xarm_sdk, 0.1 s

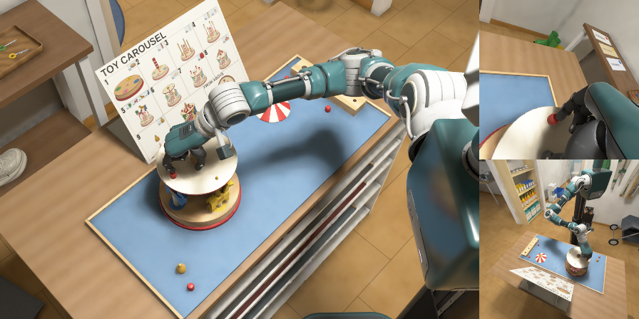R 502 -290 207, 1 0 -100, 100 9 1, 27, tips 15 18 125, 15 76 125, 6 43 74, -10 40 66, -21 39 59. Base. Camera 392 365 1193, -1 -56 -83, -100 2 1
arm.set_servo_cartesian([502.3, -289.6, 207.1, 179.3, 0.0, 95.3])
arm.set_gripper_position(243)
arm.move_thumb(14.9, 17.5, 124.6)
arm.move_index(15.3, 76.4, 125.3)
arm.move_middle(6.1, 43.5, 74.0)
arm.move_ring(-9.7, 39.7, 65.6)
arm.move_little(-21.4, 38.9, 59.3)
base.move(0.0, 0.0, 0.0)

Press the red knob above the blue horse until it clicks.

arm.set_servo_cartesian([503.5, -288.1, 205.1, 180.3, 0.1, 95.4])
arm.set_gripper_position(238)
arm.move_thumb(14.9, 16.8, 123.8)
arm.move_index(15.3, 75.4, 126.3)
arm.move_middle(5.8, 43.8, 73.5)
arm.move_ring(-9.7, 39.5, 65.6)
arm.move_little(-21.2, 38.9, 59.3)
base.move(0.1, -0.1, 0.0)
